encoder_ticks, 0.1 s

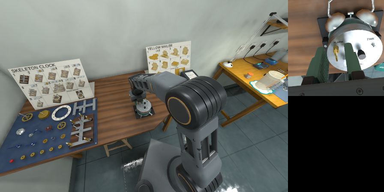R joints -48 24 103 0 53 -169, 361 336 99, 0 0 -100, 61 -80 0, 29. Torso joints 472. Base. Head 17 52. Camera 12 189 643, 59 18 -79, 29 -96 0
1500,2319,3218,2050,2655,122,29,472,0,0,2048,2242,2641

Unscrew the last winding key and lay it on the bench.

1501,2317,3219,2050,2656,143,29,472,0,0,2048,2242,2641
